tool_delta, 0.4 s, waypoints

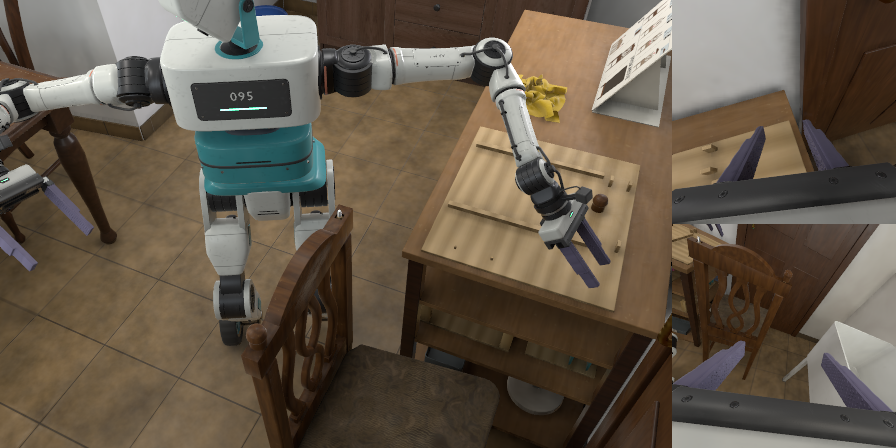R -553 845 758, 69 53 -49, -41 -27 -87, 128. L 534 1026 814, 58 71 -40, -56 0 -83, 64. Base. Camera 1880, -2 73 69, 100 3 0

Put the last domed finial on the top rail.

R500500500500500501500 L500497500500500500499 B500500590
